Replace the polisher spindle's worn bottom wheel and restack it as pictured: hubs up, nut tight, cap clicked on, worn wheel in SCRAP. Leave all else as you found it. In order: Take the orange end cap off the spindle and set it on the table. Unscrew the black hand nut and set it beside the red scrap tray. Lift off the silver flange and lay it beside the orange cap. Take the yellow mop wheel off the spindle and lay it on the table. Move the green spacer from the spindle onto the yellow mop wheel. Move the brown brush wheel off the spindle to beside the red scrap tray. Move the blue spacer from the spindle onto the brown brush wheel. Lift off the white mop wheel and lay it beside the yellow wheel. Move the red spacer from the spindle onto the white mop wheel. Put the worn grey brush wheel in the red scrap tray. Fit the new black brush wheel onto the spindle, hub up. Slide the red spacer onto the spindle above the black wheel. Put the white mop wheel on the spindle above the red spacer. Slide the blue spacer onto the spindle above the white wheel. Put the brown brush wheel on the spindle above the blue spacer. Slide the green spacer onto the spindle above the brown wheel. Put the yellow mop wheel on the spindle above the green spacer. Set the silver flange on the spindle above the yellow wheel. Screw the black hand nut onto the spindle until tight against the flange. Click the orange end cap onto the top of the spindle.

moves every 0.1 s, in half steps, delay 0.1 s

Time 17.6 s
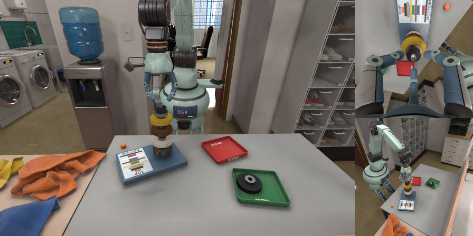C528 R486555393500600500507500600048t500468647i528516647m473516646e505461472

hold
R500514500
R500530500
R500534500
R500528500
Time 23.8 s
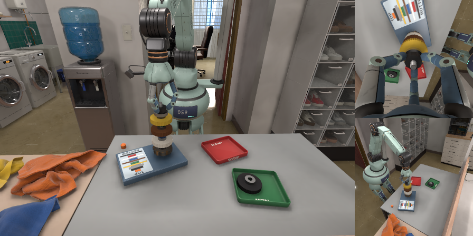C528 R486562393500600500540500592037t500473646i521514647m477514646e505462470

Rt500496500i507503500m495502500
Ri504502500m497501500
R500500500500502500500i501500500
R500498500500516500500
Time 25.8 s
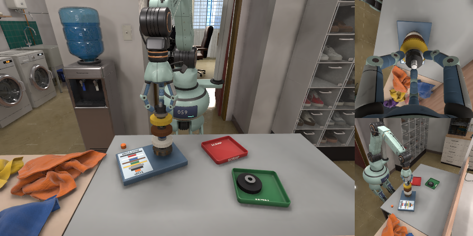C528 R486561393500600500487500401046t500469646i527516647m473516646e505462470

R500500500500610498500
R500500500500610498500
R500500500500610500500
R500500500500610500500
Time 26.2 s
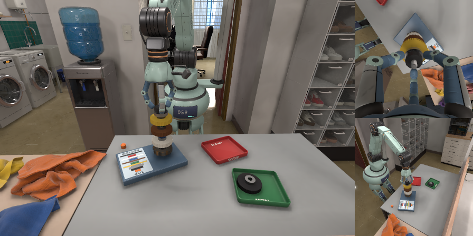C528 R486561393500600500418500443046t500469646i527516647m473516646e505462470

R500500500500610500500
R500500500500610498500
R500500500500612498500
R500500500500612500500
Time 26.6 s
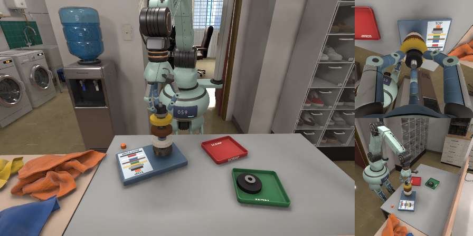C528 R486562393500600500402500522046t500469646i527516647m473516646e505462470

R500500500500610500500
R500500500500612500500
R500500500500612500500
R500500500500610498500
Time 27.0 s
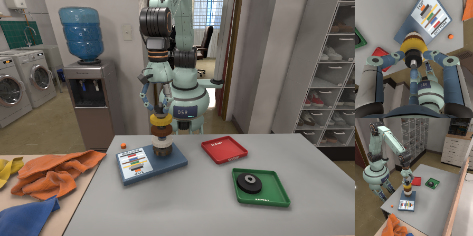C528 R486562393500600500460500592046t500469646i527516647m473516646e505462470

R500500500500604498500
R500498500500564500500
R500500500500524500500
R500500500
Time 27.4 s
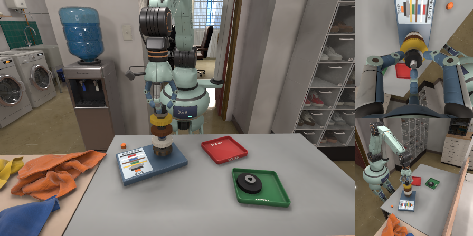C528 R486561393500600499508501600046t500469646i527516647m473516646e505462470

hold
Rt500505500i496497500m504498500
hold
Rt500505500i496498500
Rt500505500i495498500m504498500
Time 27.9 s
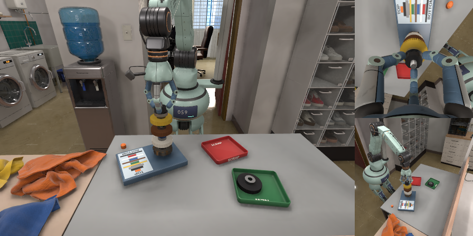C528 R486561393500600499509501600040t500473646i524514647m475514646e505462470

Rt500502500i495498500m503498500
Rt500499500i499500500m503498500
Rt500504499i495497498m503498499
Rt500512495i486492493m512493494
Rt500516494i482489491m517490492
hold
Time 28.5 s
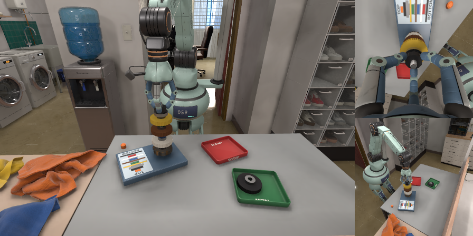C528 R486562393500600499508501600032t500476646i520512646m479512646e505462470

R500500502500498500500
R500500500500484500500
R500500500500466500500t500515494i482490491m517491492
R500500500500434502500t500514494i483491492m516491492
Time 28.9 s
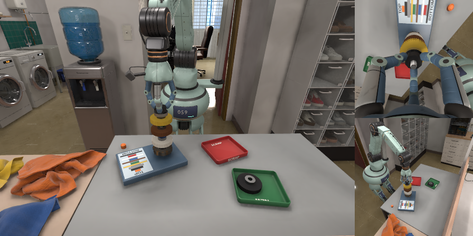C528 R486562393500600499500501600031t500476646i520511646m479512646e505462470

R500500502500404502500
R502500502500392500500i484490492
R500500502500390500500t500516493i481489490m518490491
R500500502500388502500t500518492i479488488m520489489
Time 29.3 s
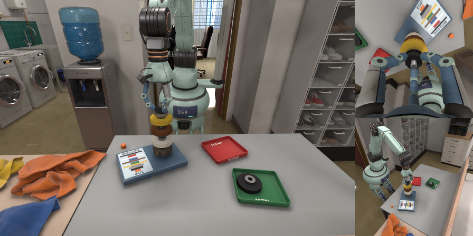C528 R486561393500600500436501577031t500476646i520511646m479512646e505462470

R500500502500388502500t500520491i477487487m522487488
R500500502500390500500
R500500502500390500500
R498500502500390502500t500519491
